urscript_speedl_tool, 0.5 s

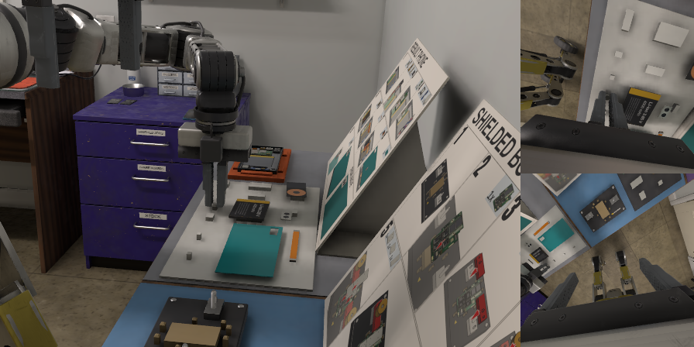R -166 109 617, 0 100 0, -45 0 -89, 110. L -61 374 930, 0 100 0, 99 0 -11, 8. Base. Camera 394, 1 33 94, 100 -3 0

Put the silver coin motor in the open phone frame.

speedl(in_tool([0.000, 0.000, 0.000, 0.00, 0.00, 0.00]), a=5) # right
rq_move(0) # right
speedl(in_tool([0.112, 0.049, -0.056, 0.00, 0.00, 0.00]), a=5) # left
rq_move(254) # left
set_base([0.000, 0.000, 0.000])
